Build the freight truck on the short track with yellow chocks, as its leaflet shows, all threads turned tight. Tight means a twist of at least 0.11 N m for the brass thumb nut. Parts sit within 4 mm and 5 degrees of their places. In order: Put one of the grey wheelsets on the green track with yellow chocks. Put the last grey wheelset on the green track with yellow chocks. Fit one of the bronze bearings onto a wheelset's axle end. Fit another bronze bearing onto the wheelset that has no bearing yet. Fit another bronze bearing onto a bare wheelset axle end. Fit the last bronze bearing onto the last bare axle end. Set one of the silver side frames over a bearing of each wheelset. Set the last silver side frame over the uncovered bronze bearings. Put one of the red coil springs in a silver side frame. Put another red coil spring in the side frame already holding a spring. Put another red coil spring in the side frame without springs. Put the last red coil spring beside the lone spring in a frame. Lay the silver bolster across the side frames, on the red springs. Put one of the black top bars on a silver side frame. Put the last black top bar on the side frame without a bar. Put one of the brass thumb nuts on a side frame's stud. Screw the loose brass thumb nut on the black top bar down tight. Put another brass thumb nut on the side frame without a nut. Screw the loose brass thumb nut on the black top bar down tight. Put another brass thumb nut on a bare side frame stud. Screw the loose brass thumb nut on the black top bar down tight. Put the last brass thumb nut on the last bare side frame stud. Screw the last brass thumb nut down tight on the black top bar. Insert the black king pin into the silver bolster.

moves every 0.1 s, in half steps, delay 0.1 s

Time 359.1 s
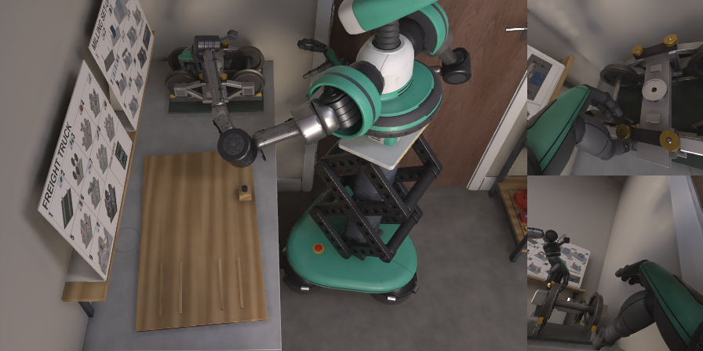C552 R530802610402514488483404524096t515488623i521606624m504606625r487607622l472604602e661800600 L442789579501600500559499420038t516484625i524431625m506432626r490459566l478461560e478770484

L490500527t498490498
L504498530t502490499
L518498527t505491499m501496501
L526500518t507494499m501497500
L531500505t508499500m500499500
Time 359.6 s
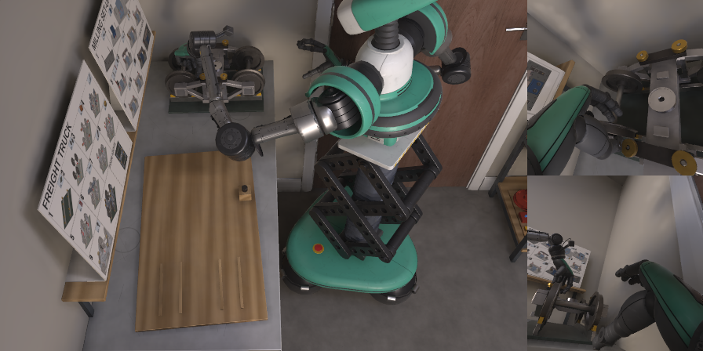C552 R529802610402515488483404524096t515488623i521606624m504606625r487607622l472604602e661800600 L441789585501600500559500419024t509470623i524431625m506431625r490459566l478461560e477771489

L527500490t507503501
L518500478t504505502
L507500473t501506502
L495502472t498507502
L483500476t496507501
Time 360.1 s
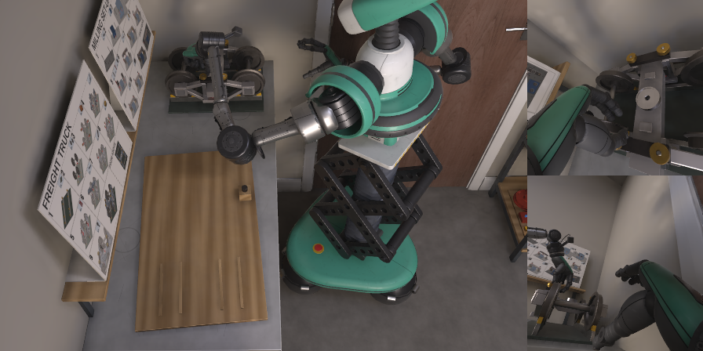C552 R530802611402514488483404524096t515488623i521606624m504606625r487607622l472604602e661800600 L446789581501600500559500419025t521471624i524431625m506431625r490459566l478461560e478771484

L473500483t494506501
L467502494t491504500
L468500507t490498500
L476500520t491493499
L488500531t495489499
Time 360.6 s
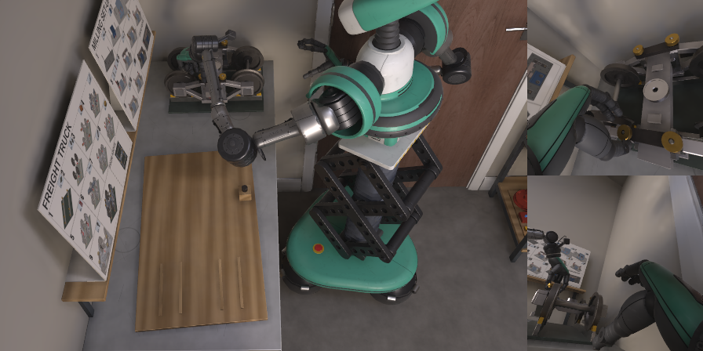C552 R530802610402515488483404524096t515488623i521606624m504606625r487607622l472604602e661800600 L440789579501600500560499420039t513485625i524431625m506431625r490459566l478461560e478770485

L504498532t500489499
L516498526t504492499e496498517
L524500515t506495499e498496503
L529500504t508498500
L527498492t507502501
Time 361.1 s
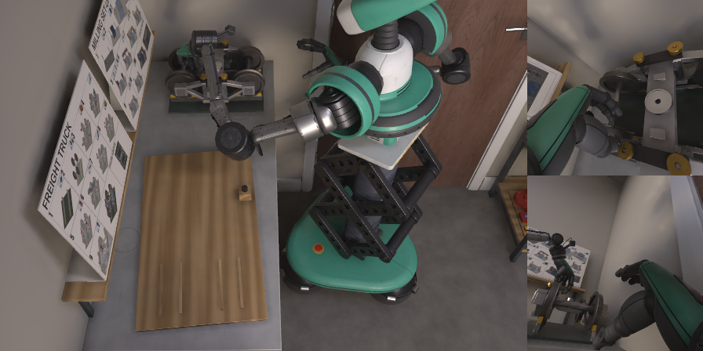C552 R529802611402515488483404524096t515488623i521606624m504606625r487607622l472604602e661800600 L443789585501600500559499419023t510469623i524431625m506431625r490459566l478461560e477770488

L521500481t506505501
L510500473t503508502
L495500469t501510502
L480500473t497509502
L465500480t494507501
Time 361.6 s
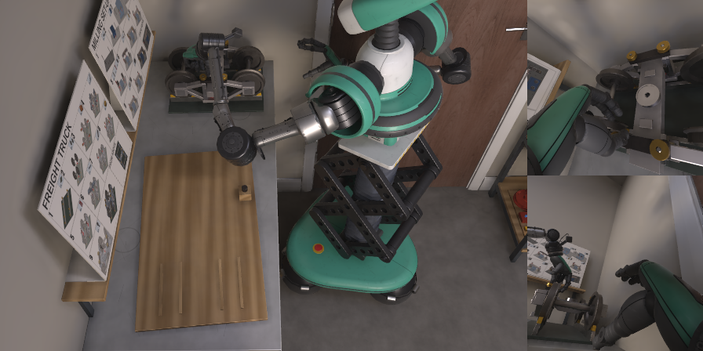C552 R530802611402514488483404524096t515488623i521606624m504606625r487607622l472604602e661800600 L446789581500600500559500419026t521472624i524431625m506431625r490459566l478461560e478770483

L470500476t492503500
L495500465t491497499
L521500466t495495499
L533498481t499496500
L533496501t501497500i499500500
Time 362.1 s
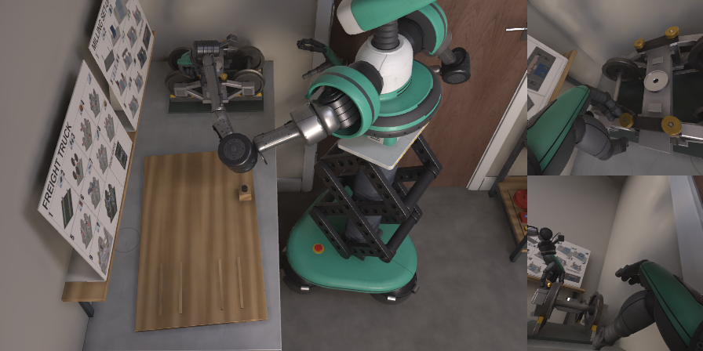C552 R529802610402515488483404524096t515488623i521606624m504606625r487607622l472604602e661800600 L444789572500600500560500420033t513478624i524429626m506431625r490459566l478461560e480769475

L533498516t502498500i499504500
L530500524i499508499
L524500529i499508499m501503499
L506500533i500503499
L482498539i500499500m500506499
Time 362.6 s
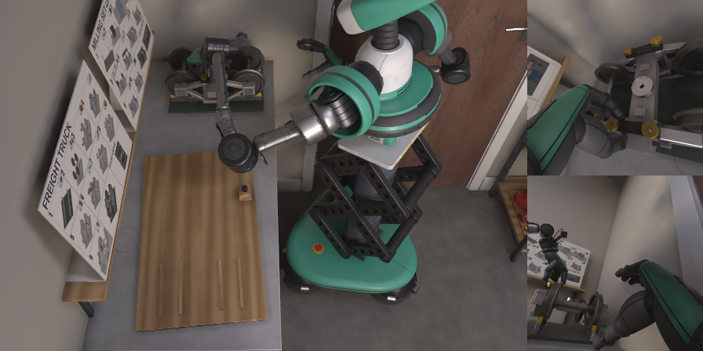C552 R529802610402515488483404524096t515488623i521606624m504606625r487607622l472604602e661800600 L451789578501600500559500420029t515476624i523433625m506429626r490459566l478461560e479771481

L467498526m500501500
L468500497
L469500478
L464500475m500499500
L472500473t491497499
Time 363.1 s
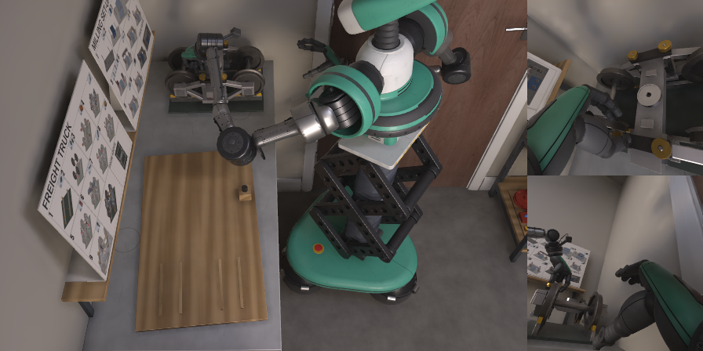C552 R530802611402514488483404524096t515488623i521606624m504606625r487607622l472604602e661800600 L445789581501600500559499419031t522478625i523431625m506432625r490459566l478461560e478770484

L496502470t490493499
L517502483t493491498
L528502502t499497500
L524500512t502500500
hold
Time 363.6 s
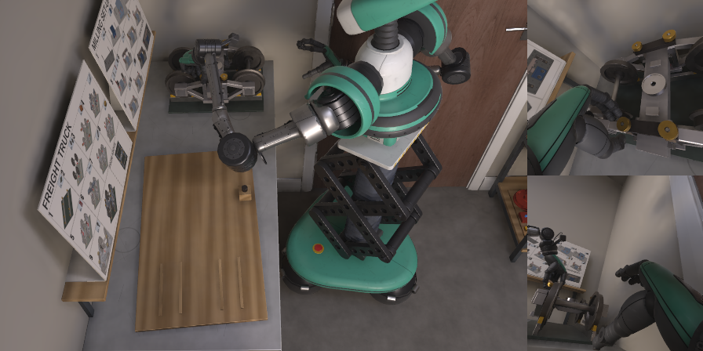C552 R529802610402515488483404524096t515488623i521606624m504606625r487607622l472604602e661800600 L446789576501600500559500420027t513474624i523431625m506431625r490459566l478461560e479770479

Lt502501500
hold
hold
L504498522
L504496540
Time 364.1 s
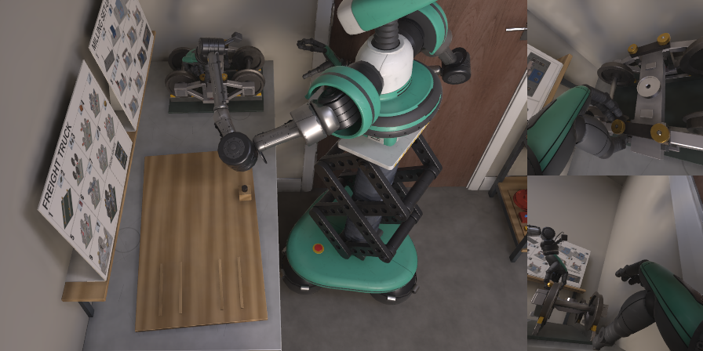C552 R529802610402515488483404524096t515488623i521606624m504606625r487607622l472604602e661800600 L446789577501600500559500420029t515475624i523431625m506431625r490459566l478461560e479771481

L492498519
L476500488t500497500
L466500476
L465500473t495495499e501488481
L484502464t492492499
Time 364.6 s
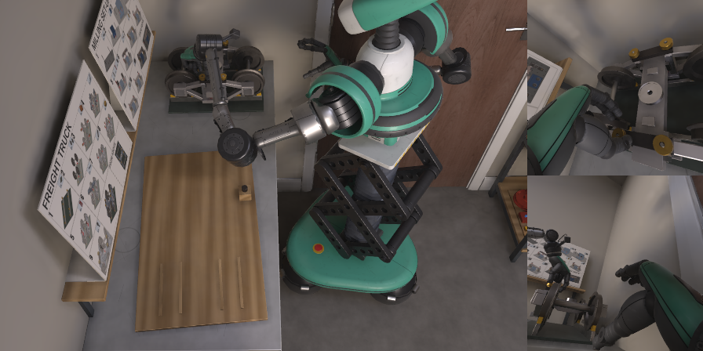C552 R530802610402514488483404524096t515488623i521606624m504606625r487607622l472604602e661800600 L443789579501600500559499420035t521482625i523431625m506431625r490459566l478461560e478770482

L509500460t493490498
L528500474t498497500
L535498493t501501500
L535500510
L533500519t502502500i501506499
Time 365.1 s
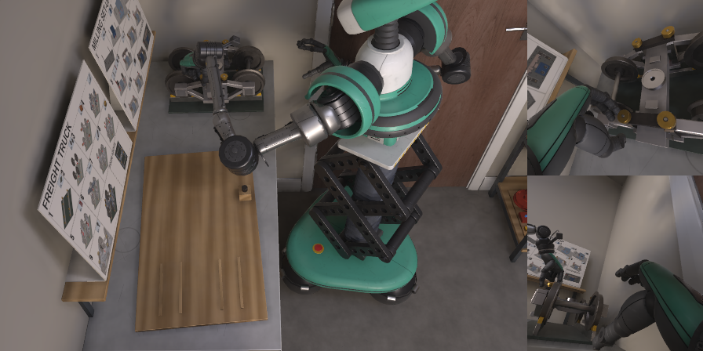C552 R529802610402515488483404524096t515488623i521606624m504606625r487607622l472604602e661800600 L446789572500600500560500420030t513473624i523426626m506431625r490459566l478461560e480769475

L526500526i501509499
L518500527i500507499m500504499
L492500511i500501500m500506499
L470502494i500499500m500504499
L474502492i500498500m500501500
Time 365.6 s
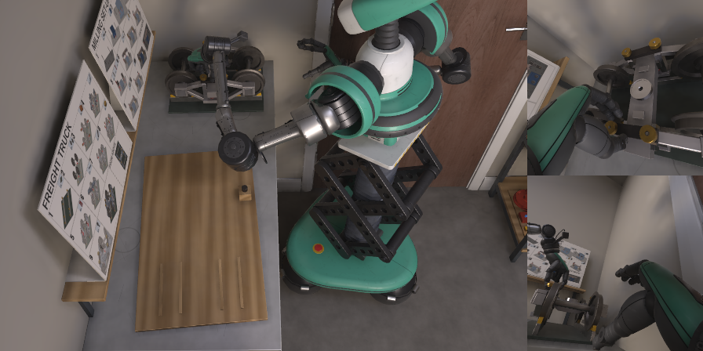C552 R530802611402514488483404524096t515488623i521606624m504606625r487607622l472604602e661800600 L449789577501600500559499420028t515475624i524433625m506431625r490459566l478461560e479770479

L489500495
Lm500499500
hold
L502500501
hold
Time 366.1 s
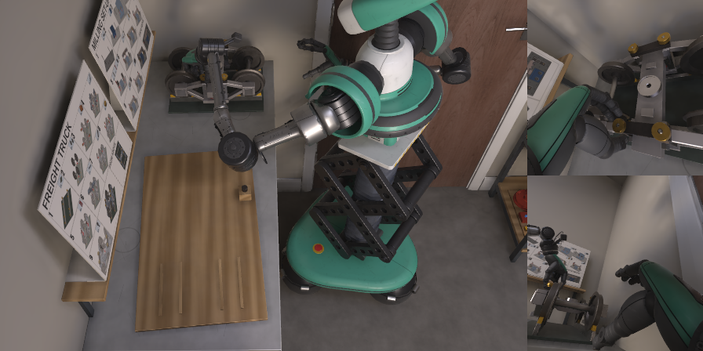C552 R530802610402514488483404524096t515488623i521606624m504606625r487607622l472604602e661800600 L446789576501600500559500419029t515475624i524431625m506431625r490459566l478461560e479770479

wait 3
Lt500496500i500504500m500504500
hold
Lt500496500i500504500m500504500
L503500500t500496500i500504500m500505500
Lt500501500i500504500
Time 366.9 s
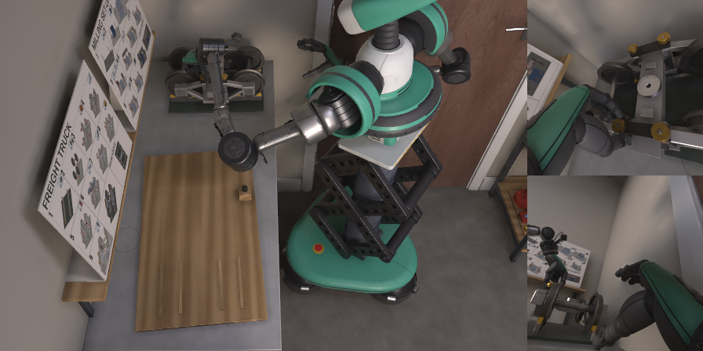C552 R530802610402515488483404524096t515488623i521606624m504606625r487607622l472604602e661800600 L446789576501600500559500419022t515472624i524435625m506435625r490459566l478461560e479770479

L500498500500504500500i500505500m500499500
L500500500500522500500t501493498i499502499m500503498
L500500500500540500500t502480494i498508497m500509496r500500497l501499498
L501500498500550500500t503470489i497513495m499514494
L501500498501552498500t501478492i498511496m500511495r500500497l501500497
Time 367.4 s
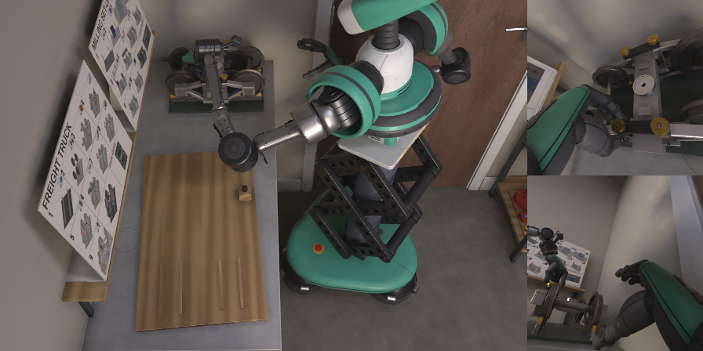C552 R530802610402515488483404524096t515488623i521606624m504606625r487607622l472604602e661800600 L447790576501600500542499409016t516469624i524438625m506438624r490459565l479460559e479770478

L500498500501550498500t501476491i498513495m500511495r500500497l500500498
L502498501500550500500t499480493i499512496m500509496l500500498
L502500501500552500500r500500497l500500498
L502500501500552500500t498480493r500500497l501499498
L502500501500552500500i498510497m500509497l501499498
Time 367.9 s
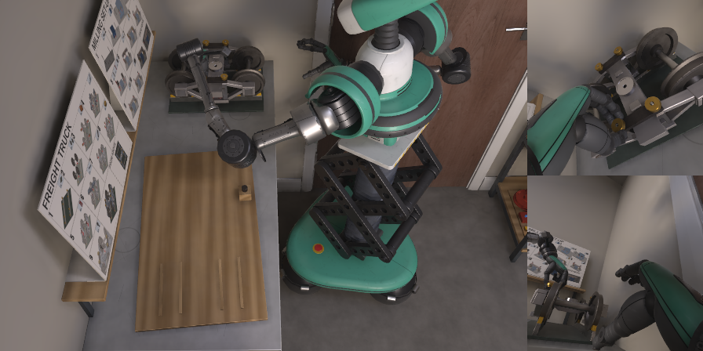C552 R529802610402515488483404524096t515488623i521606624m504606625r487607622l472604602e661800600 L447789576501600500494500400015t517469624i524438625m506439624r490459560l479460555e478770484

L502500501500552500500r500499497l500499498
L503500500500550500500t498476491i498513495m500509496l500500498
L501498498500496500500t496473489i498515494m500510496l500500498
L503500500i498517494m500508496r499499498l500499498
Lt494473489i498516494
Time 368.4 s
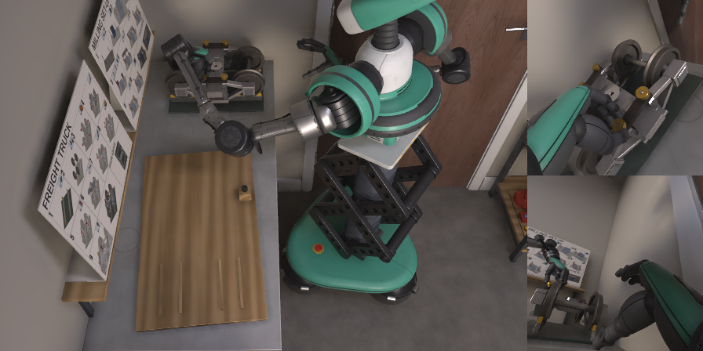C552 R529802611402515488483404524096t515488623i521606624m504606625r487607622l472604602e661800600 L446789577501600500468501405014t520469624i524437625m506441624r490459557l479459552e477770489

Lm500509495r500499499
hold
L503498500500498500500t495474489i498513495m500509496r500499500
L503498500500470500500t493479491i498511496m500506497
L503498500498436499500t492484494i499508497m500504498
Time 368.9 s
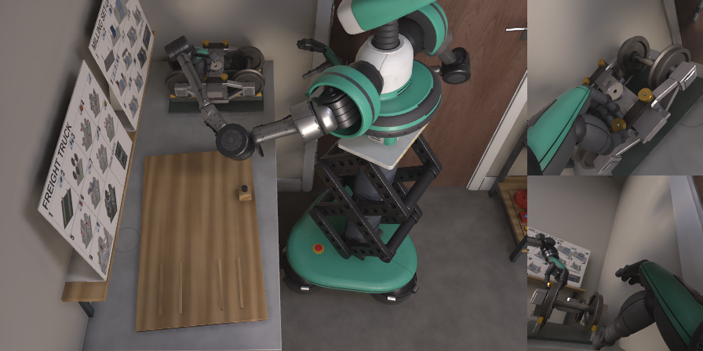C552 R529802611402515488483404524096t515488623i521606624m504606625r487607622l472604602e661800600 L446789576501600501476501403014t518468624i524438625m506440624r490457556l478458551e478770486

L501498498500444500500t493488496i499505498m500504498
Lt497491498i499504499m500504499
Lt500493498
L497498500500500500500t502494499
Li499503499
